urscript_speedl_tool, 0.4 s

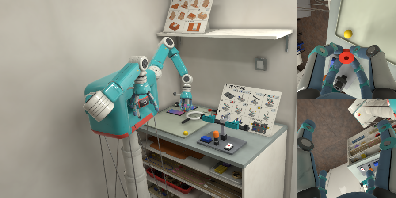R -79 508 1295, 0 100 0, 53 0 85, 126, tips 0 -73 123, 72 0 123, 0 72 123, -72 0 123. L 170 797 1907, -18 92 -36, -31 29 90, 22, tips 0 17 122, 17 0 122, 0 -18 122, -18 0 123. Base. Camera 961, -4 34 94, 99 11 0

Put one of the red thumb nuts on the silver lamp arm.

speedl(in_tool([0.000, 0.000, 0.000, 0.00, 0.00, 0.00]), a=5) # right
rq_move(0) # right
set_thumb([0.000, 0.000, 0.000]) # right
set_index([0.000, 0.000, 0.000]) # right
set_middle([0.000, 0.000, 0.000]) # right
set_ring([0.000, 0.000, 0.000]) # right
speedl(in_tool([-0.124, -0.249, -0.045, -0.20, 0.05, 0.63]), a=5) # left
rq_move(240) # left
set_thumb([0.000, 0.000, 0.000]) # left
set_index([0.000, 0.000, 0.000]) # left
set_middle([0.000, 0.000, 0.000]) # left
set_ring([0.000, 0.000, 0.000]) # left
set_base([0.000, 0.000, 0.000])
